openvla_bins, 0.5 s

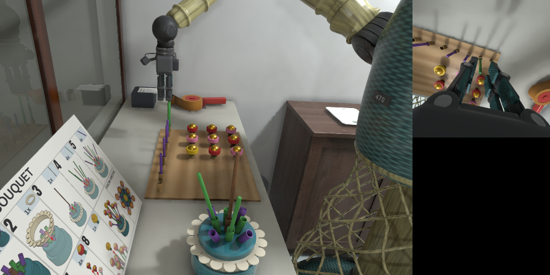R -155 -163 1083, -7 89 45, -4 -46 89, 26. Base. Camera 1324, 6 -89 -45

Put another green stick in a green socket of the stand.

125 146 138 128 128 128 59 128 128 128
